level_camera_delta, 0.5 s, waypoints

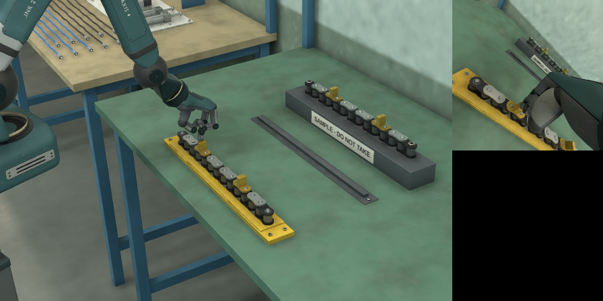R -102 864 1568, 0 100 0, 90 0 44, 0, tips 21 44 80, 18 46 124, 6 43 74. Base. Camera 950, -2 50 87, 100 5 0

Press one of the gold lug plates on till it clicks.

R500512497500500500500t500500500i500502501m500500501 B500500500
